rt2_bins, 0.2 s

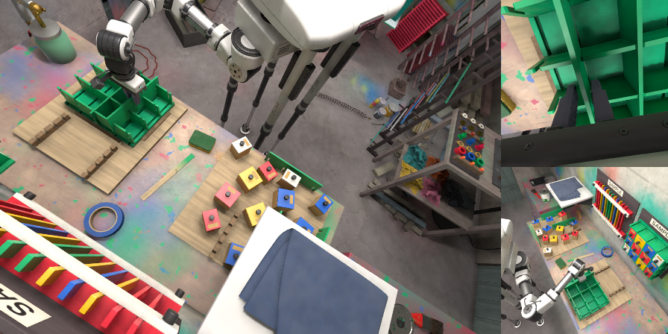R 641 -103 1008, 1 1 -100, 38 -93 0, 20. Base. Camera 748 466 1753, -38 -16 -91, -78 59 22

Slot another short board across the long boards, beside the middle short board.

0 129 129 146 128 128 128 254 128 128 128
